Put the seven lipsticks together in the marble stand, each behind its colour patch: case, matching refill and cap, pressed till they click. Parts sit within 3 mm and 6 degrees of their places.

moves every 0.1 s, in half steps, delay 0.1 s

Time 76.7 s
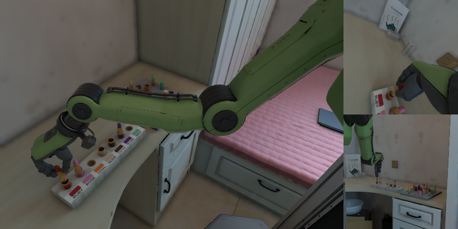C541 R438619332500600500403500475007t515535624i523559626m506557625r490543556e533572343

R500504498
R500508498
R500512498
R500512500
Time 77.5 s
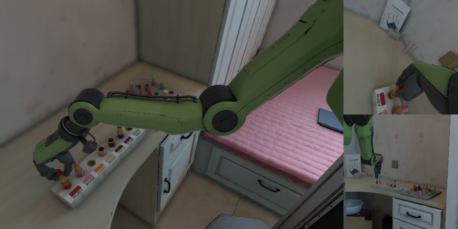C541 R438623332500600500403500475007t515535624i523559626m506557625r490543556e533572343

hold
R500500500
Rt500508497
R500506500500502500500t500513495i499493497m499494497r500500501
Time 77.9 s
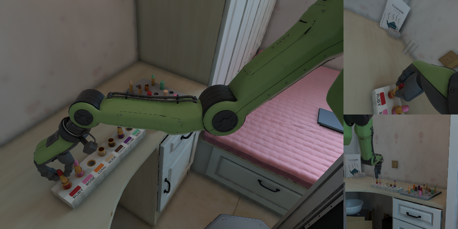C541 R438623332500600500403500475007t515535624i523559626m506557625r490543556e533572343

R500518502t500517494i499491496m499493496
R502524502500502500500i499491497
R502524502500502500500t501516495m500493497r500500499
R502524502
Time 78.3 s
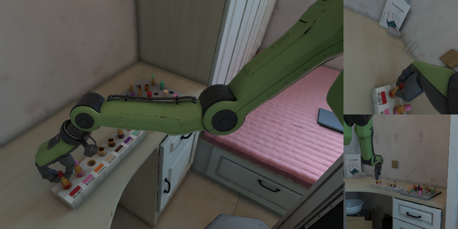C541 R438626332500600500403500476006t514536624i524558625m506556625r490543557e533572343

R502522502500502500500
R504526500t502517494i498491497m500492496
R506530501t503520493i498490496m500491496
R506530501t503522491m500490495
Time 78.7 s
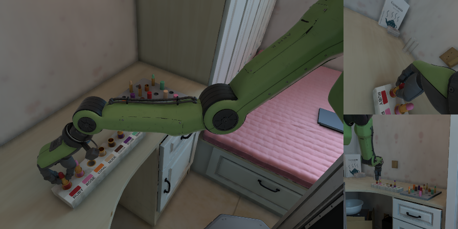C541 R438628332499600500403499478005t514536624i524557625m506556625r490543556e533572344

Rt503523490i497490496
Rr500501500
Rt503523491
Rt503521492i498491496m499490496
R506520499t501510497i499496498m499496498
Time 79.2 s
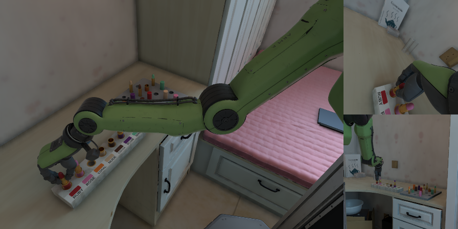C541 R437628333498600500403498478005t515537624i524557625m507556624r490543556e533572344

R506508499t500499500i500501500m500501500r500499500
R506504499t500498500i500502500m500502500
R504502500t500497500i500503500m501503500
R502486500500498500500t500497500i500503500m501504500
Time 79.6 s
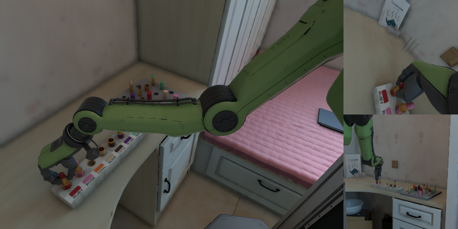C541 R438629332500600500403500478010t514534624i524560625m506558624r490543556e534573343

R500462500t500495500i500505500m500506500r500499503
R502438502500498500500m500505501r500498506
R501424506500498498500r500498508
R509438527500504498500m500501501
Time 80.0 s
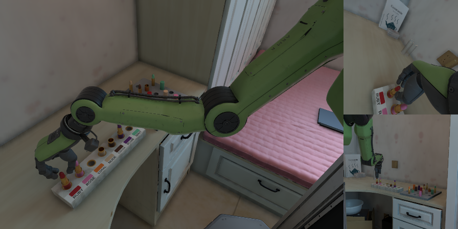C541 R438620333500600500403500476020t514530624i524564625m507564625r490541560e534573343

R518466554500514500500r500500504
R533492588500524500500t501499501
R540498611500532500500r500500502
R544500626500538500500
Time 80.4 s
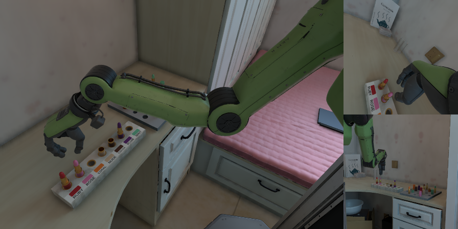C541 R443613346500600500401500488021t515529624i524565625m507565625r490540565e537576347

R544500626500540500500
R544502626500542498500
R542500627500544498500
R544500630500544498500
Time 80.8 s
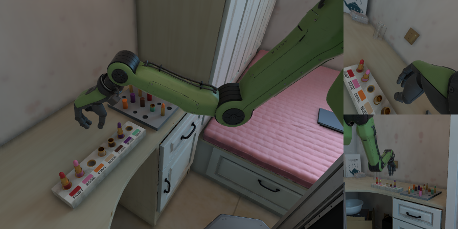C541 R452613372500600500402500517021t515528625i524565625m507565625r490540566e546582360

R544500630500544500500
R546500630502546500500
R546500628500546500500
R544500628500548500500
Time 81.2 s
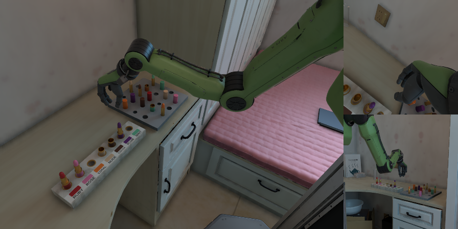C541 R461613398500600500412500548021t515528625i524565625m507565625r490540566e553583376

R544500628500548500500
R546500630500550498500
R546500628500550498500
R543512619502544500500
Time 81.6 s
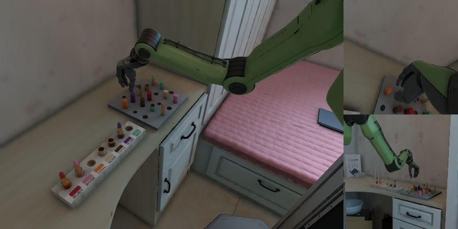C541 R469613424500600499435501576021t515528625i524565625m507565625r490540566e557579391

R540530607502536500500
R530542578502522500500
R517546542
R508534515
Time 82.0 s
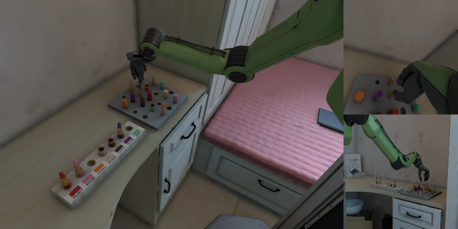C541 R476620443500600500453500588021t515528625i524565625m507565625r490540566e559575400

R504514504
hold
hold
R500518500500496500500
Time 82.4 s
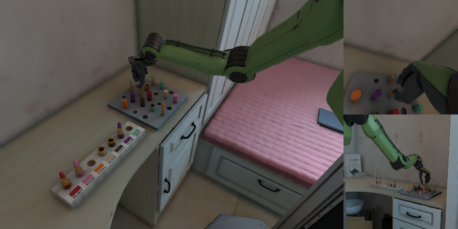C541 R477623444500600500452500588021t515528625i524565625m507565625r490540566e560575400

R498536500500492500500t500505500i499498501m500495500
R498546498500490500500t500506500i499497501
R498540498500492500500t500506500i500496501m500494500
R500526498t500506500i500494500m500494500
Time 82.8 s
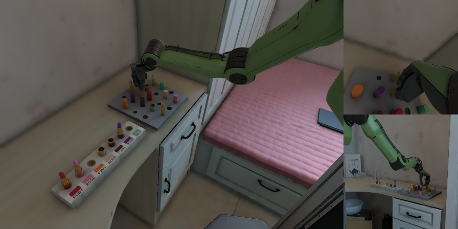C541 R476630444500600500448500585014t515533625i523563626m507561626r490540566e559575399

R500510500500498500500t500505500i500493500m500494500
Rt500500499i500493499m499500499
Rt500503499i500496499m499498499
Rt500509497m499496498r500500499
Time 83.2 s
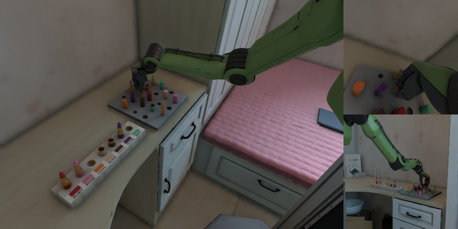C541 R476632444500600500447500585009t515533625i524557626m506558626r490540566e559576398

R500502500t501513496i499497498m500494498r500500497
R500498500
R500482500500504500500t501511497i499496498r500500497
R498458498500506500500t501510498i499495499r500500497
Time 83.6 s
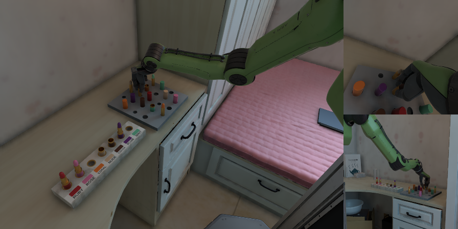C541 R476632444500600500447500585007t515536624i524558625m506557626r490540563e559576398

R497428488500508500500
R495410473500506500500r500500497
R488416448500496500500
R482434424500484500500t501512496i498494497m500493497r500501497
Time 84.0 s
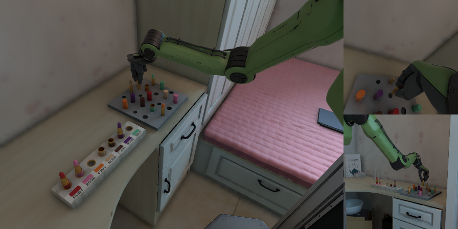C541 R476617441500600500451500587007t515536625i524557626m506558626r490540560e560575400

R477462399498470500500t501513495
R475484385500460498500i498493497r500501498
R471498378500454498500i499493498r500501498
R471500376500452500500
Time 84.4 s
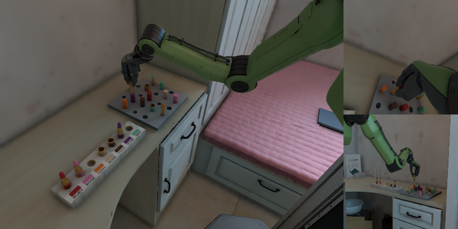C541 R471610420500600500432500573006t515536624i524557625m507558626r490542557e560579393

R471502376500454500500t501511497i499494499r500501499
R472502374498454500500t501510497i498495498
R470502374498454500500t501511497i498494498r500501500
R471504376500454500500t501510497i499495498m499495498
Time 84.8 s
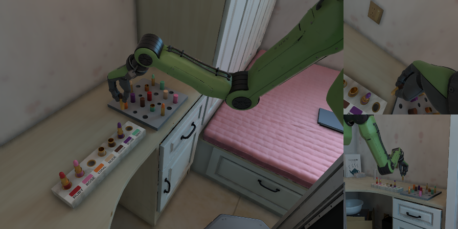C541 R466610395501600500412500547007t515535625i524557626m507557626r490543556e558584379

R474516386500458502500t502511497
R479530403500464502500
R487542434498476500500m500494498
R492542465498488500500
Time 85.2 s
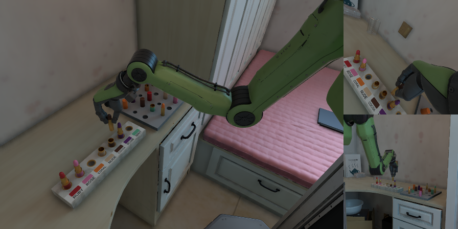C541 R461615373500600501402500520006t516536625i524557626m506557626r490543556e555587364

R498528486
hold
hold
hold
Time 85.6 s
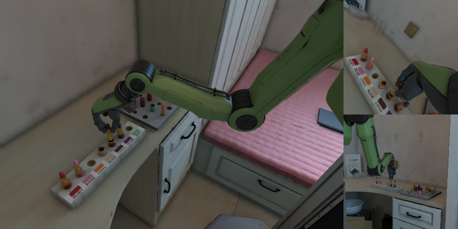C541 R461619371500600500401500517006t516535625i525557626m507557626r490543556e556587361

R500504502
R500508504
R500512504
R500512500
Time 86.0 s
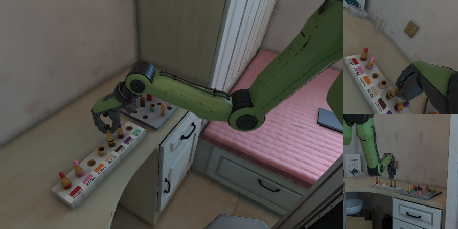C541 R461620371500600500402500517006t516535625i525557626m507557626r490543556e556587361

R500514500
R500512500500500500500
hold
R502502500
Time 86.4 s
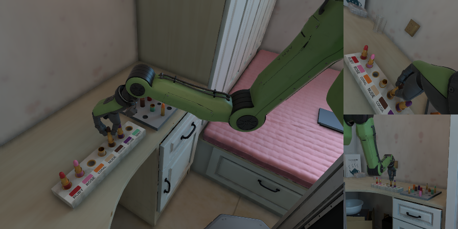C541 R461623371500600500402500517006t516535625i525557626m507557626r490543556e556587361

hold
hold
R500510500t501512496i498494498m499494497
R500520498t502517494i497491497m499491496r500500501
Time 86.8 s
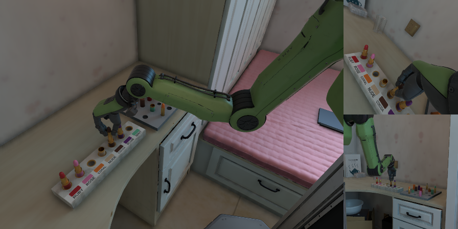C541 R461623371500600500402500517006t516535625i525557626m507557626r490543556e557587361

R500526498t502519493m499491495
R500524498i498490496r499500500
R502522498r500500499
R504522498t502520493m499490496
